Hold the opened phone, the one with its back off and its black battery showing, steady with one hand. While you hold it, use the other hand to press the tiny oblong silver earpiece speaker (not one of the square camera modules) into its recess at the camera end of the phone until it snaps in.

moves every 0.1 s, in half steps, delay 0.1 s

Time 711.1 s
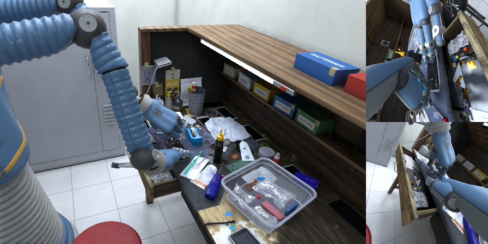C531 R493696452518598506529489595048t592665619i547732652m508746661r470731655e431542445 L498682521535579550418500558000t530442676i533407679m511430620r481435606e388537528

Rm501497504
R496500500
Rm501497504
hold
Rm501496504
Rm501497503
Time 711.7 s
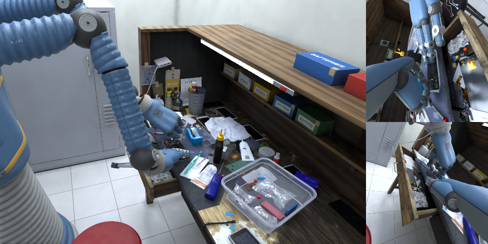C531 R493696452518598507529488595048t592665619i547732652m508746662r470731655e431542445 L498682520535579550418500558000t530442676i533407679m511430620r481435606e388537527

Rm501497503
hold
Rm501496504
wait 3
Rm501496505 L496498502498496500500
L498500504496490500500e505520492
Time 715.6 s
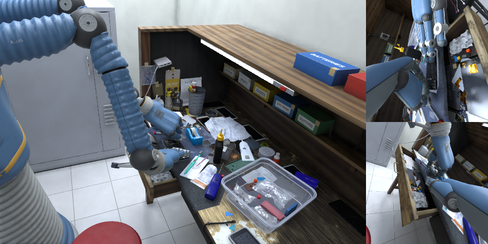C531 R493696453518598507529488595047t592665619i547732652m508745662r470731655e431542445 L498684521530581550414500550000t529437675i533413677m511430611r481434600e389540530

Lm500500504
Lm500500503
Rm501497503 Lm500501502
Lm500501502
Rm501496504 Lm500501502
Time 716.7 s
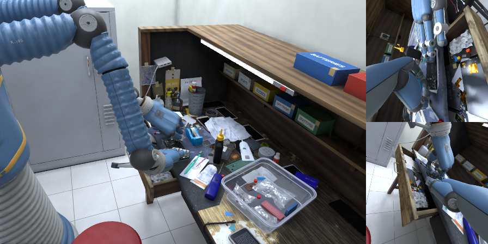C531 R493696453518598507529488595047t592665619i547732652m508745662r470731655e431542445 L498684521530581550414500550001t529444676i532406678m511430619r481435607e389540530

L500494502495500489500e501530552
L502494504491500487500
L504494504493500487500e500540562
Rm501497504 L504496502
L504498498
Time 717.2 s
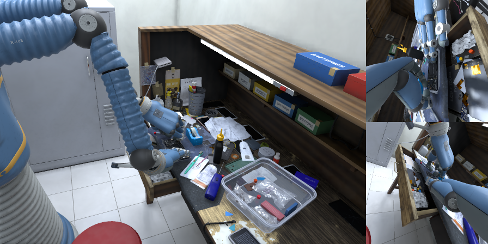C531 R493696453518598507529488595047t592665619i547732652m508745662r470731655e431542445 L499683521534581548414507550001t529444676i532406678m511430619r481435607e388542539

L504496498498500498500
L504496498
hold
L502498500
L502498498
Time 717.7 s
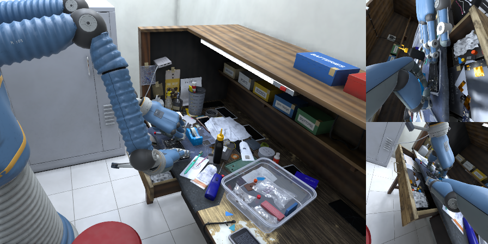C531 R493696453518598507529488595048t592665619i547732652m508745662r470731655e431542445 L500683521536581547414509550001t529444676i532406678m511430619r481435607e388544541

Rm501496503 L502498498
L502496498
hold
Rm501495505 L500496500
Rm501495506
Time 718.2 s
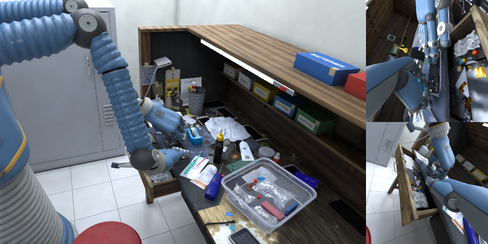C531 R493696453518598507529488595047t592665619i547732652m508745662r470731655e431542445 L501684520536581547414509550001t529444676i532406678m511430619r481435607e389545540

Rm501494506 L496496502
Rm501495507 L494494501
Rm501495506 L491490505502500504500
Rm501496505 L489488507503500506500
Rm501497504 L487490511505500511500e502492476
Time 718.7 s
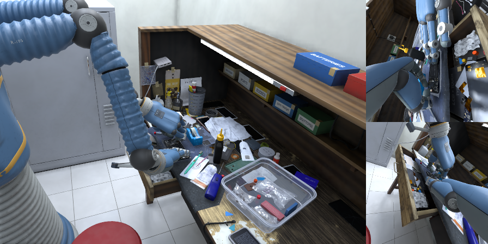C531 R493696453518598507529488595047t592665619i547732652m508744663r470731655e431542445 L501683520536581547414509550001t529444676i532406678m511430619r481435607e389544540

Rm501498503 L483494510507500511500e502496480
L485496511505500509500e501502492
Rm501497503 L487496509505500507500e502510498
Rm501498502 L491498505e502514500
Rm501497503 Le502514496
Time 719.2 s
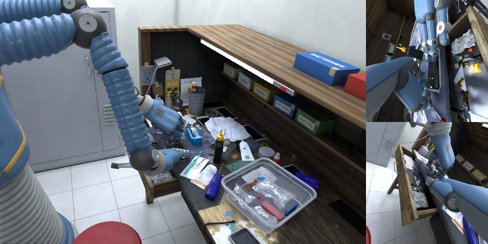C531 R493696452518598507529488595047t592665619i547732652m508745663r470731655e431542445 L498682522530581550414501550001t529444676i532406678m511430619r481435607e388541538

hold
hold
hold
hold
hold
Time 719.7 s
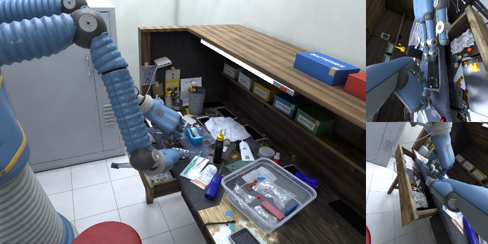C531 R493696453518598507529488595047t592665619i547732652m508745662r470731655e431542445 L498682522530581551414500550001t529444676i532406678m511430619r481435607e388541538

hold
L496500502
Rm500497503 L494502503
L492504503
L492504503
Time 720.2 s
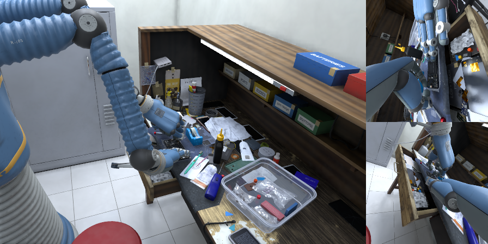C531 R493696453518598507529488595047t592665619i547732652m508745662r470731655e431542445 L498683522530581551414500550001t529444676i532406678m511430619r481435607e388541538

L492502501
L492500501
L492498499
hold
Rm501497504 L492496499
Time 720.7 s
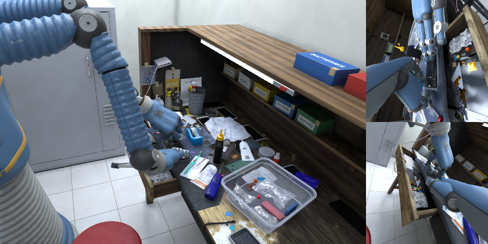C531 R493696453518598507529488595047t592665619i547732652m508745662r470731655e431542445 L497684522530581551414500550001t529444676i532406678m511430619r481435607e388542539

hold
L492498499
L492498501
hold
hold
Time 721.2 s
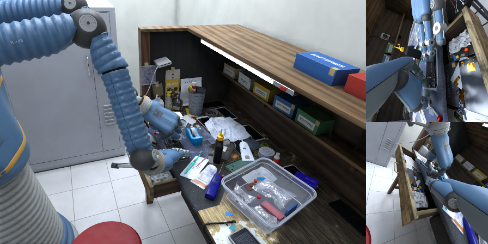C531 R493696453518598507529488595047t592665619i547732652m508745662r470731655e431542445 L496684522530581551414500550001t529444676i532406678m511430619r481435607e388542539

L496496502
hold
L496494500
hold
L494492499
L492492499
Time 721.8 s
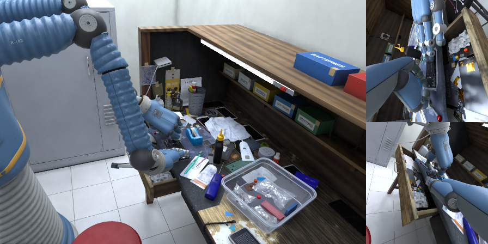C531 R493696453518598507529488595047t592665619i547732652m508745662r470731655e431542445 L496684522530581551414500550001t529444676i532406678m511430619r481435607e388541539

L490492499
L490494499
L492496499
Rm501497503
hold
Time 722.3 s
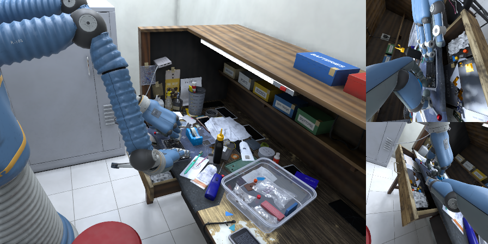C531 R493696453518598507529488595047t592665619i547732652m508745662r470731655e431542445 L494683521530581551414500550001t529444676i532406678m511430619r481435607e388540539

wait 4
R496502500
R496504500 L498498502
R496506500 L498500502
R496506500 L498502502
Rm501496504 L496504500
Rm501496505 L496504500
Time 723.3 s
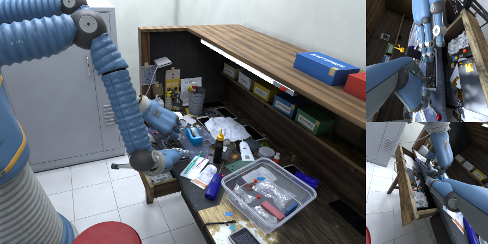C531 R493697453519598507529487595048t592665619i547732652m508745661r470731655e431542444 L495683521530581551414500550001t529444676i532406678m511430619r481435607e388540539

L496504502
L498504502
L498504502
L498504502
Rm501495506
